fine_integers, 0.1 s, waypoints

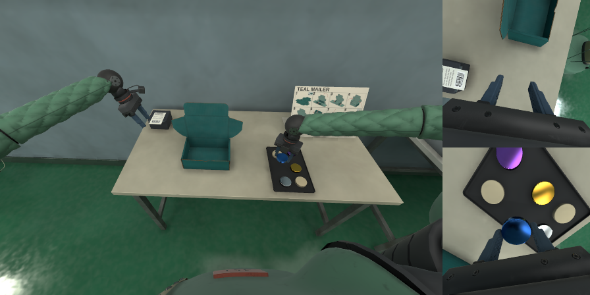R 601 -434 877, 0 0 -100, -75 -66 0, 55. L 842 204 1024, -8 -33 -94, -97 25 0, 51. Base. Head -12 48. Camera 141 -19 1554, 65 -14 -75, -21 -98 0
60087,-43380,87710,28624,-12886,84,5454,84248,20406,102400,17477,-22519,3104,5052,0,0,0,-2107,8377

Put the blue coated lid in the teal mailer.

61312,-39654,91759,29420,-10994,19,4470,84312,20421,102328,17474,-22510,3095,5052,-4,3,-5,-2189,8354
